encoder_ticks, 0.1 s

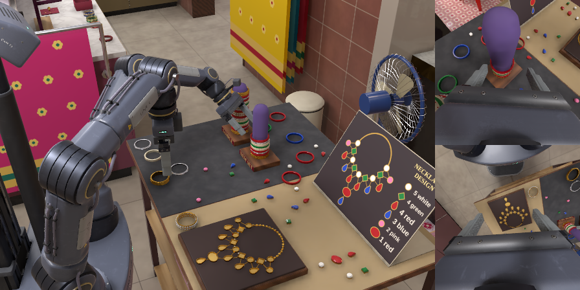R joints -35 18 24 81 -18 99 59, 308 11 402, 0 0 -100, 0 100 0, 110. L joints 45 41 9 62 29 56 88, 596 502 153, 61 -39 -69, -54 -84 0, 87. Torso joints 522. Base. Camera 340 -945 1093, 8 82 -57, 99 -12 -2
1652,2256,2324,2971,1846,3179,2718,110,2565,2519,2150,2749,2377,2681,3051,87,522,0,0,2048

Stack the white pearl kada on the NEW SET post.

1653,2257,2324,2971,1846,3179,2717,110,2593,2449,2172,2888,2393,2657,2979,87,522,0,0,2048
